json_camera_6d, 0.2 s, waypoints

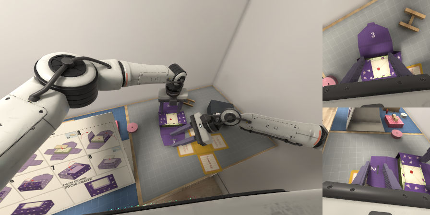R 61 154 521, -75 47 47, -7 -77 64, 45. L 50 22 611, -1 55 83, 100 -1 2, 80. Base. Camera 1365, 0 -67 -74
{"right": {"position": [0.061, 0.154, 0.521], "rotation": [-0.663, -0.442, -0.605, -0.074, -0.765, 0.640], "gripper": 0.045}, "left": {"position": [0.050, 0.022, 0.611], "rotation": [-0.020, -0.833, 0.553, 1.000, -0.009, 0.023], "gripper": 0.080}, "base": [0.000, 0.000, 0.000]}

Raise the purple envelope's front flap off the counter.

{"right": {"position": [0.061, 0.146, 0.517], "rotation": [-0.656, -0.440, -0.613, -0.074, -0.771, 0.632], "gripper": 0.044}, "left": {"position": [0.051, 0.027, 0.614], "rotation": [-0.022, -0.830, 0.557, 1.000, -0.018, 0.012], "gripper": 0.080}, "base": [0.000, 0.000, 0.000]}
